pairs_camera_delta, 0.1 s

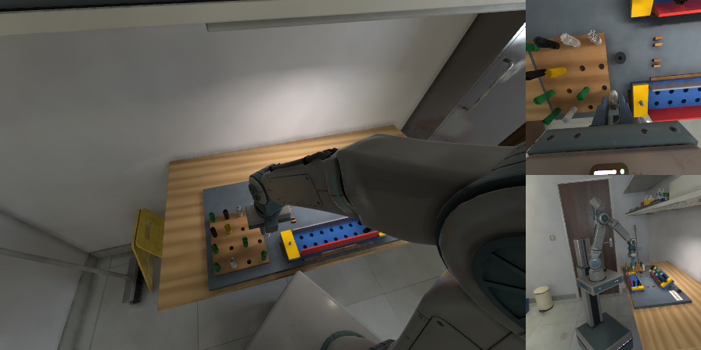R 13 162 585, 0 64 77, 97 -18 15, 16. Base. Head 40 50. Camera 671, 0 -64 -77

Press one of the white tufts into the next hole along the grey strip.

position x=+50 y=-18 z=-9 rotation rx=-0.1 ry=+0.2 rz=+0.0 grip=-16
